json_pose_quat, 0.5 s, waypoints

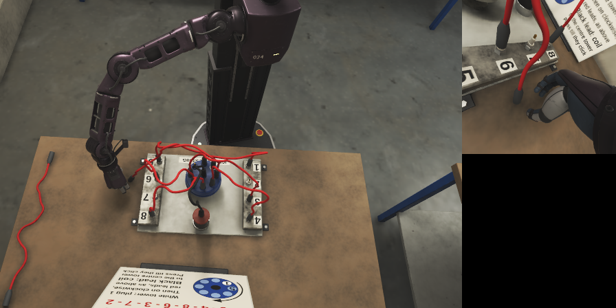R 331 -561 870, -24 -1 -97, 95 20 -24, 34, tips 13 16 104, 20 63 105, 5 62 105, -8 33 55, -18 33 50. Base. Camera 854 -390 2069, -41 18 -90, 25 97 8
{"arm": {"position": [0.331, -0.561, 0.870], "rotation": [0.089, -0.626, -0.771, 0.081], "gripper": 0.034, "thumb": [0.013, 0.016, 0.104], "index": [0.020, 0.063, 0.105], "middle": [0.005, 0.062, 0.105], "ring": [-0.008, 0.033, 0.055], "little": [-0.018, 0.033, 0.050]}, "base": [0.000, 0.000, 0.000]}

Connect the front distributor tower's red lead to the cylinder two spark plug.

{"arm": {"position": [0.319, -0.533, 0.852], "rotation": [0.108, -0.627, -0.767, 0.083], "thumb": [0.013, 0.015, 0.104], "middle": [0.005, 0.063, 0.104], "little": [-0.018, 0.033, 0.049]}}
